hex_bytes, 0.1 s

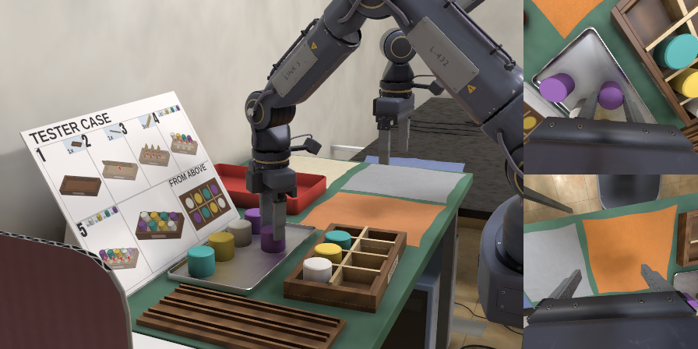R 275 344 1310, 0 100 0, -50 0 -87, 110. L 12 428 1093, 1 100 0, 40 0 -92, 45. Base. Camera 472, -1 28 96, 100 2 0

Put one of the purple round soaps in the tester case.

8008008008008008000008068027B5800800800A54800800800
